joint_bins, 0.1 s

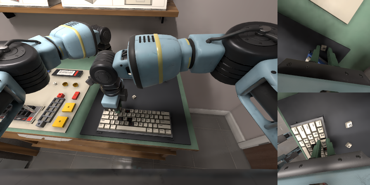R joints 130 -1 -101 91 99 -79 6, 431 87 51, -1 0 -100, 99 -10 -1, 17. L joints 125 11 -107 40 104 -81 -53, 693 171 32, 1 0 -100, 99 15 1, 25. Torso joints 337. Base. Head 0 51. Camera 213 0 431, 62 0 -78, 0 -100 0

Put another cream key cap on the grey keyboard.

128 128 128 127 128 128 128 32 127 128 128 128 128 129 128 59 128 128 128 128 128 128
